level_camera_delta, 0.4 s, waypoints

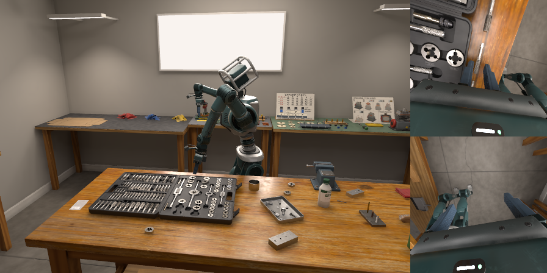R -55 516 2353, 0 100 -1, -7 1 100, 110. L -63 710 1624, -25 97 4, 13 -1 99, 23. Base. Camera 756, 0 29 96, 100 1 0

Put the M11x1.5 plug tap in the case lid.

R500500500 L501529500500500500500
